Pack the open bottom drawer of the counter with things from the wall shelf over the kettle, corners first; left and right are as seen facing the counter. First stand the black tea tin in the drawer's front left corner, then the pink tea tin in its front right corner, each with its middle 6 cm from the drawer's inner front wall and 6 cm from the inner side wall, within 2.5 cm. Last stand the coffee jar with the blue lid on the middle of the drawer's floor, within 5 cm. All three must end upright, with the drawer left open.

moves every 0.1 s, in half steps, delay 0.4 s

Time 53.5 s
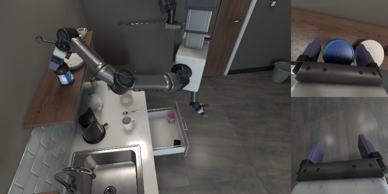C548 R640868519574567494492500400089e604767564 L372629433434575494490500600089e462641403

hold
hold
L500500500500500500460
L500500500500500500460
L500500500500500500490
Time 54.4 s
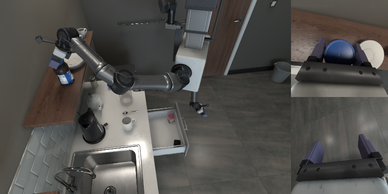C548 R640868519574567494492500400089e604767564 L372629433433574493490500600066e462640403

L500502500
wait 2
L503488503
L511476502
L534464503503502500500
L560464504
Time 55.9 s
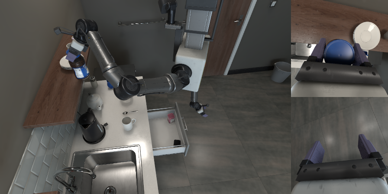C548 R640868519574567495492500400089e604767564 L399621437433574496494499600066e469640392

L535498512500510497500
L513498503
hold
hold
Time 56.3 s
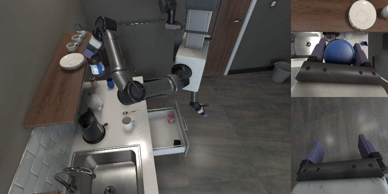C548 R640868519574567495492500400089e604767564 L418621442433574505506500600066e474641384

B501499502
B502495509
B504490519
B507485529
B509480538
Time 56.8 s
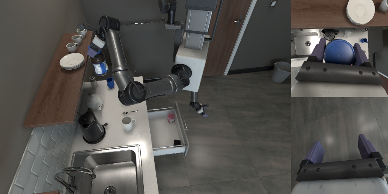C548 R640868519574567495492500400089e604767564 L423621443434575507511500599066e475641383

B510474548
B511469556
B512464563
B512460569
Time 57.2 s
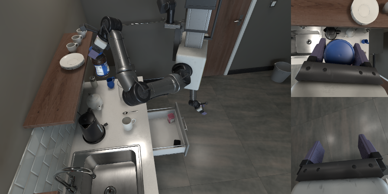C548 R638868529574567499499500400089e600767569 L425621439434575503505500600066e480641383

B511456575
B509452579
B506449581
B503448583
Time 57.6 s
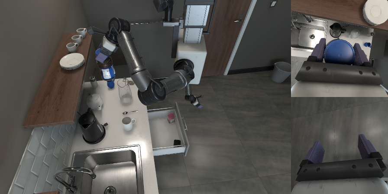C548 R630868554574567512515500401089e587767587 L436621430434575492488500599066e498641383

B500447584
B497448584
B494450581
B491453578
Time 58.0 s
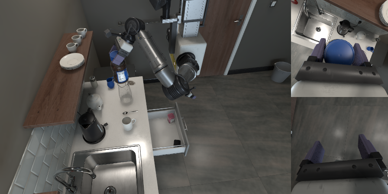C548 R619868584570567526535500406089e567767609 L453621423437575479468500595066e526641391

B489457573
B488462567
B488467561
B488471553
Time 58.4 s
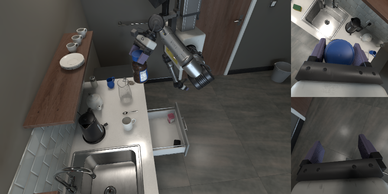C548 R600868621560567544559500419089e546767629 L484621422445575463444500583066e559641408

B489477545
B491482536
B493487526
B495493516
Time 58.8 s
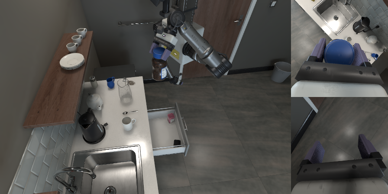C548 R585868643551567555573500432089e529767641 L509621425453575453429500570066e586641427

hold
hold
hold
hold
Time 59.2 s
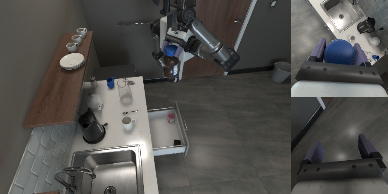C548 R577868653545567559579500439089e520767646 L523621429458575449422499563066e601641440

hold
hold
L500502500
L499524502
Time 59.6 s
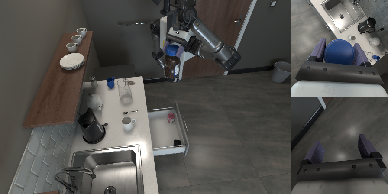C548 R576868653545567559580500440089e520767646 L523621429458575448422500563066e602641441

L495552503
L492582503
L489602504
L488612505501502498500
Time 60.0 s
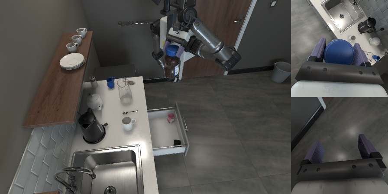C548 R577868653545567560580500440089e520767647 L523621429458575448422500563066e602641441

L488612505e529544494
L488612505e527538497
L489612506
L489612506500502500500
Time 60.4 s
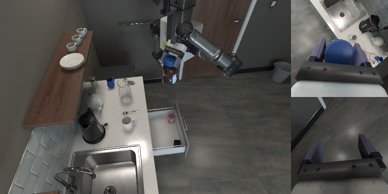C548 R577868653545567560580500440089e520767647 L522637429458574448422499563066e606649438

L489612506
L489612506
L489612509
L492612512e507530498
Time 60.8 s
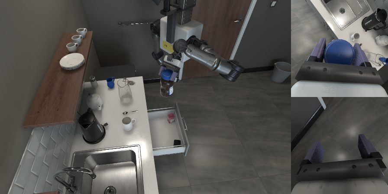C548 R577868653545567560580500440089e520767647 L519664431458575449423500563066e612659437

L497612516501502498500e503526500
L499610520
L499610523
L501610527
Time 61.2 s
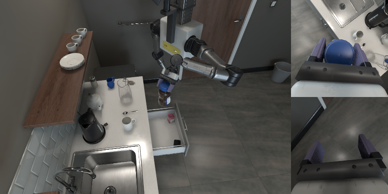C548 R577868653545567560580500440089e520767647 L516688432457574449423499564066e614667436

L504608532500502500500
L507606535
L510606538e481534497
L512604542e480534496
